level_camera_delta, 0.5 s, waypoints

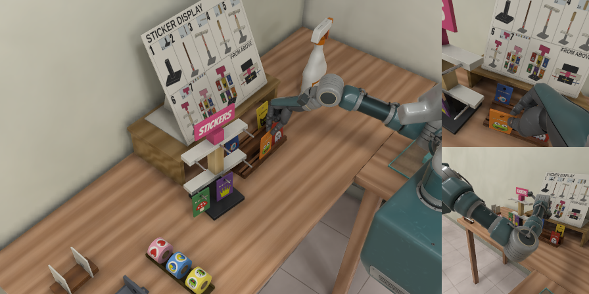R 147 1033 1073, -34 91 -25, -72 -8 69, 0, tips 15 39 125, 17 54 126, 7 43 69, -9 42 61, -21 41 55. Base. Camera 1209, 0 72 70, 100 1 0

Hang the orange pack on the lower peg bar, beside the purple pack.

R490520400508507509500t501507498i501492498m500500500r500499501l500500500 B500500500
